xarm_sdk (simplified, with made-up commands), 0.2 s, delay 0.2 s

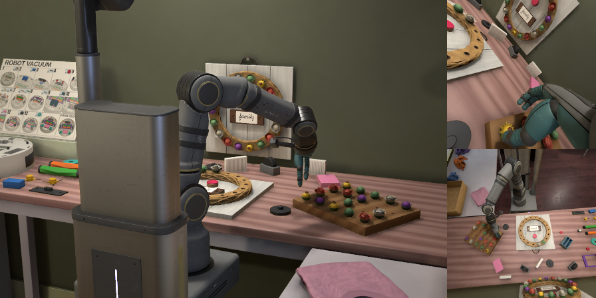R 445 -170 861, 0 0 -100, 98 17 0, 49, tips 13 8 104, 21 70 105, 5 70 105. Base. Camera -1166 -683 1381, 88 41 -25, 42 -91 0
arm.set_servo_cartesian([445.3, -170.3, 861.1, 179.9, -0.1, 100.1])
arm.set_gripper_position(519)
arm.move_thumb(12.9, 8.0, 104.3)
arm.move_index(20.5, 69.7, 104.9)
arm.move_middle(5.3, 69.7, 104.7)
base.move(0.0, 0.0, 0.0)

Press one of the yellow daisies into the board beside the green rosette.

arm.set_servo_cartesian([441.1, -186.8, 842.8, 179.9, -0.1, 99.3])
arm.set_gripper_position(521)
arm.move_thumb(13.1, 7.8, 104.3)
arm.move_index(20.5, 69.9, 104.9)
arm.move_middle(5.3, 69.9, 104.8)
base.move(-0.2, 0.0, 0.0)
